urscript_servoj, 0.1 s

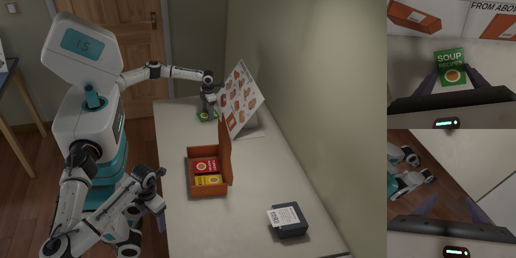R joints 101 90 -88 138 100 -99 4, 280 -340 178, 0 0 -100, 71 -71 0, 89. L joints 73 51 -80 60 83 -82 27, 548 450 21, 0 0 -100, 32 -95 0, 84. Torso joints 377. Base. Camera 424 -929 1156, 2 74 -67, 100 -4 -2
servoj([1.7678, 1.5687, -1.5295, 2.4087, 1.7506, -1.7260, 0.0689]) # right
rq_move(78) # right
servoj([1.2820, 0.8964, -1.4018, 1.0385, 1.4485, -1.4306, 0.4634]) # left
rq_move(87) # left
set_torso([0.377])
set_base([0.000, 0.000, 0.0000])

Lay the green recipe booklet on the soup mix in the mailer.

servoj([1.7677, 1.5697, -1.5296, 2.4091, 1.7503, -1.7257, 0.0683]) # right
servoj([1.3336, 0.9200, -1.3807, 1.0850, 1.4475, -1.5048, 0.4796]) # left
rq_move(95) # left
set_base([0.000, 0.000, 0.0003])
